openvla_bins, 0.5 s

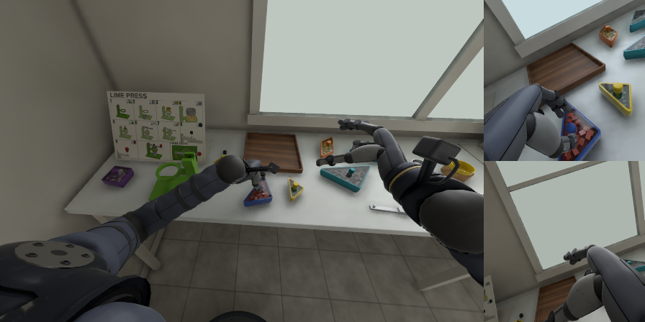R 203 -41 401, -60 -13 79, 59 -74 33, 96, tips 15 -12 123, 24 105 124, 6 106 125, -10 40 67, -21 39 60. L 65 79 648, 30 69 66, -18 72 -67, 34, tips 15 -22 124, 24 -71 125, 7 -71 125, -10 -40 66, -21 -39 60. Base. Camera 1448, 0 -72 -69

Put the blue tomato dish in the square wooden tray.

128 128 128 128 128 128 255 128 128 128 128 128 128 128 128 128 128 128 128 128 128 128 128 141 141 128 128 128 91 128 128 128 128 128 128 128 128 128 128 128 128 128 128 128 128 128 128
